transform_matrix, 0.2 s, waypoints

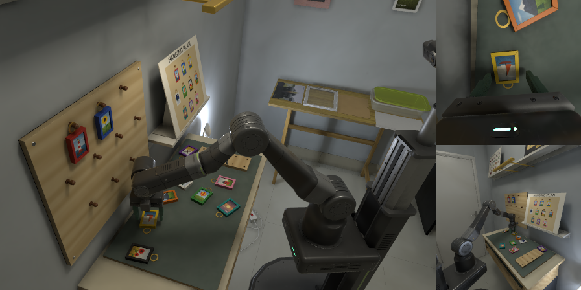R 710 -49 47, -1 0 -100, -100 8 1, 77. Base. Camera 574 741 953, -10 -80 -59, -100 8 6
matrix: -0.076 -0.997 -0.005 0.710 -0.997 0.076 0.001 -0.049 -0.001 0.005 -1.000 0.047; gripper: 0.077
base: 0.000 0.000 0.000

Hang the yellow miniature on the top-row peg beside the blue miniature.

matrix: -0.075 -0.997 -0.001 0.711 -0.997 0.075 0.000 -0.049 0.000 0.001 -1.000 0.046
